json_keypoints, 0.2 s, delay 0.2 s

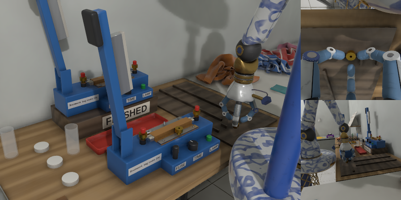R 322 101 29, 0 0 -100, -10 100 0, 30, tips 0 -23 133, 20 12 133, -20 12 133. Base. Camera -540 471 528, 90 -8 -43, -8 -100 3
{"arm": {"points": [321.9, 101.1, 149.4, 324.0, 76.4, 29.3, 319.1, 126.5, 29.5], "thumb": [0.0, -23.2, 133.1], "index": [20.0, 11.7, 133.0], "middle": [-19.8, 12.1, 133.0]}, "base": [0.0, 0.0, 0.000]}

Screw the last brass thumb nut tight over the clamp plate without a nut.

{"arm": {"points": [321.0, 100.4, 140.9, 323.2, 75.8, 20.8, 318.3, 126.0, 20.9], "thumb": [0.0, -23.1, 133.1], "index": [20.1, 11.8, 132.9], "middle": [-19.6, 11.9, 133.0]}, "base": [-0.2, -0.1, 0.000]}
